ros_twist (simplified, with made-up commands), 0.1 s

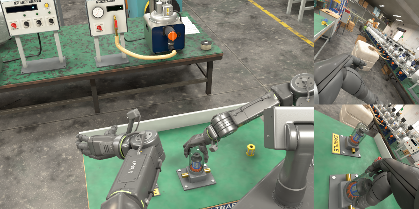R 477 -174 116, -2 -1 -100, 95 30 -2, 64, tips 13 1 105, 18 78 105, 3 78 105, -11 78 102, -22 76 91. L 505 210 446, 84 -42 -34, -42 -90 8, 81, tips 13 10 103, 18 -89 104, 3 -89 105, -11 -90 102, -24 -88 86. Base. Camera -161 595 1058, 61 -55 -57, -69 -72 -3

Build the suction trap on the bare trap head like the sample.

right_twist: {linear: {x: 0.001, y: 0.001, z: 0.004}, angular: {x: 0.04, y: -0.06, z: 1.00}}
right_gripper: {position: 0.064}
right_thumb: {thumb_x: 0.000, thumb_y: 0.000, thumb_z: 0.000}
right_index: {index_x: 0.000, index_y: 0.000, index_z: 0.000}
right_middle: {middle_x: 0.000, middle_y: 0.000, middle_z: 0.000}
right_ring: {ring_x: 0.000, ring_y: 0.000, ring_z: 0.000}
right_little: {little_x: 0.000, little_y: 0.000, little_z: 0.000}
left_twist: {linear: {x: 0.000, y: 0.000, z: 0.000}, angular: {x: 0.00, y: 0.00, z: 0.00}}
left_gripper: {position: 0.081}
left_thumb: {thumb_x: 0.000, thumb_y: 0.000, thumb_z: 0.000}
left_index: {index_x: 0.000, index_y: 0.000, index_z: 0.000}
left_middle: {middle_x: 0.000, middle_y: 0.000, middle_z: 0.000}
left_ring: {ring_x: 0.000, ring_y: 0.000, ring_z: 0.000}
left_little: {little_x: 0.000, little_y: 0.000, little_z: 0.000}
cmd_vel: {linear: {x: 0.000, y: 0.000}, angular: {z: 0.00}}
